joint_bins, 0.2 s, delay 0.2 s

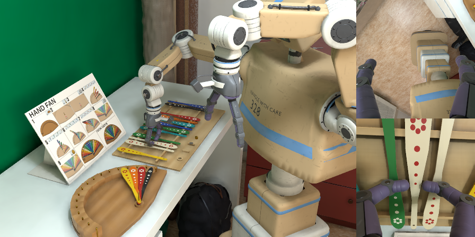R joints 82 82 -105 104 -66 -7 71, 271 -511 741, 1 0 -100, 77 64 0, 18, tips 0 -18 130, 0 17 130. L joints 165 0 -145 84 -51 77 -106, 373 168 1168, 0 0 -100, 0 -100 0, 126, tips 0 75 146, 0 -74 147. Torso joints 436. Base. Camera 887 960 1678, -39 -80 -46, -90 44 0

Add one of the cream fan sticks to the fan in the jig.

128 128 128 128 129 128 128 20 128 133 128 128 124 128 128 128 128 128 128 128 128 255 128 128 128 128 128 128 128 128 128 128
